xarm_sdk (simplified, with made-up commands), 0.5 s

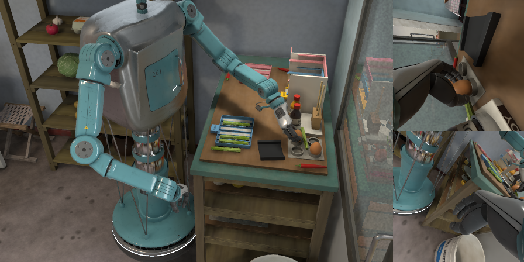R 351 -237 708, 0 0 -100, -10 100 0, 19, tips 15 30 124, 24 64 125, 6 64 126. L 596 250 835, 57 33 -75, -53 85 -3, 38, tips 15 -20 124, 24 -73 125, 6 -73 125. Base. Camera 1021 -1059 1836, -46 66 -59, 83 56 -3
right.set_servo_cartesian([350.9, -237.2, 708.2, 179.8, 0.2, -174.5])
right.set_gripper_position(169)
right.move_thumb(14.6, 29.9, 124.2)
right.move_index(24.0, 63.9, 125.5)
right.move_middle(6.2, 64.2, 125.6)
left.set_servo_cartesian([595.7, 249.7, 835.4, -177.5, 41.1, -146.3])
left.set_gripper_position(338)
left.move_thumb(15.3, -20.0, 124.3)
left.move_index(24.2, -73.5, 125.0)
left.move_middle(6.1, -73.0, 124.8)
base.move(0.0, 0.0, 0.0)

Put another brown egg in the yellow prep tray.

right.set_servo_cartesian([350.9, -237.2, 708.3, 179.8, 0.2, -174.5])
right.set_gripper_position(171)
right.move_thumb(14.7, 29.5, 124.4)
right.move_index(24.0, 63.7, 125.4)
right.move_middle(6.1, 64.2, 125.6)
left.set_servo_cartesian([588.4, 278.0, 924.2, -177.4, 41.2, -143.3])
left.set_gripper_position(202)
left.move_thumb(15.4, -26.0, 123.2)
left.move_index(23.6, -69.6, 124.4)
left.move_middle(6.2, -70.4, 124.5)
base.move(0.1, -0.2, 0.0)
